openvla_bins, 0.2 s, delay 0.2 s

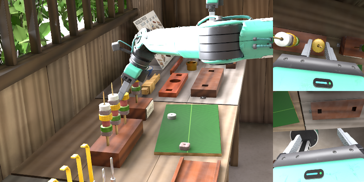R 315 -278 1686, 6 94 32, 17 -33 93, 110. L -47 9 1373, -42 80 42, 28 -33 90, 38. Camera 608, -6 -94 -32

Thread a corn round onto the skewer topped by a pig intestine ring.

128 128 128 128 128 128 255 128 128 128 128 128 128 84
